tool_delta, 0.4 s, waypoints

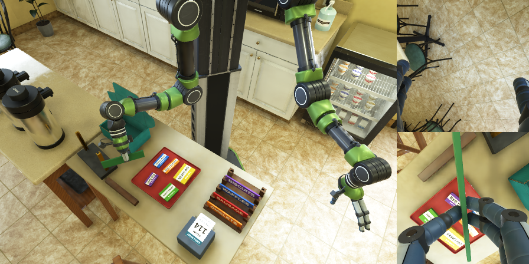R -308 928 620, -4 100 5, -35 -6 93, 0, tips 0 -8 144, 12 9 146, -12 9 146. L 551 921 367, 14 88 -46, -26 48 84, 126, tips 0 75 145, 12 -74 147, -12 -74 147. Base. Camera 1977, 0 77 63, 100 0 0

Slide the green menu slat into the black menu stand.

R588593505495500570501t500521489i500481491m500481491 L500500500500500500500 B500500500
